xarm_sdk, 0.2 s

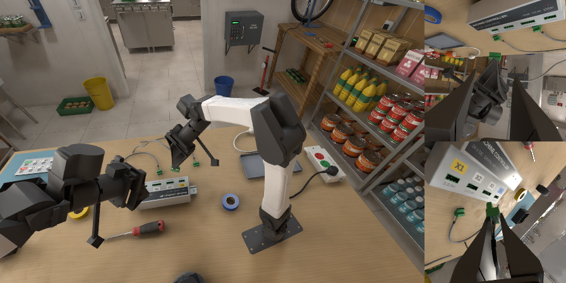R 343 -65 124, -4 75 -66, -65 48 59, 14. L 247 55 182, 46 -63 -62, 81 58 2, 50. Camera -84 -30 648, 66 -26 -70, -37 -93 0
right.set_servo_cartesian([342.8, -65.5, 123.5, 138.1, 28.1, -149.1])
right.set_gripper_position(156)
left.set_servo_cartesian([246.7, 55.3, 182.2, 178.1, 51.3, 124.0])
left.set_gripper_position(565)

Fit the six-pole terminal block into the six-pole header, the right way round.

right.set_servo_cartesian([343.6, -43.6, 120.4, 145.0, 31.7, -141.9])
right.set_gripper_position(43)
left.set_servo_cartesian([224.5, 94.0, 201.2, 178.1, 45.4, 119.9])
